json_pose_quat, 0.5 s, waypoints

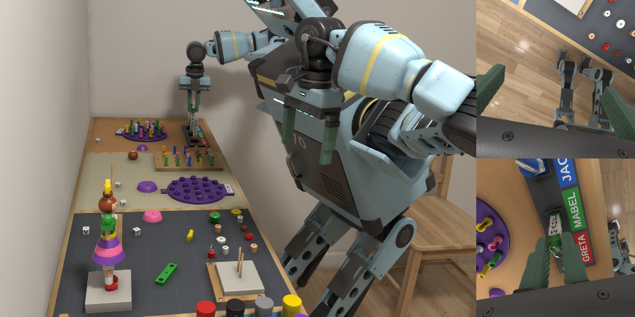R 134 -645 109, 0 0 -100, -93 36 0, 15. L 321 245 280, 0 0 -100, 0 -100 0, 110. Base. Camera 892 926 576, -49 -80 -35, -86 50 8
{"right": {"position": [0.134, -0.645, 0.109], "rotation": [0.000, -0.565, 0.825, 0.000], "gripper": 0.015}, "left": {"position": [0.321, 0.245, 0.280], "rotation": [0.001, 1.000, 0.001, 0.000], "gripper": 0.110}, "base": [0.000, 0.000, 0.000]}

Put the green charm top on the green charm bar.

{"right": {"position": [0.134, -0.644, 0.106], "rotation": [-0.002, -0.052, 0.999, 0.002], "gripper": 0.010}, "left": {"position": [0.321, 0.244, 0.280]}}
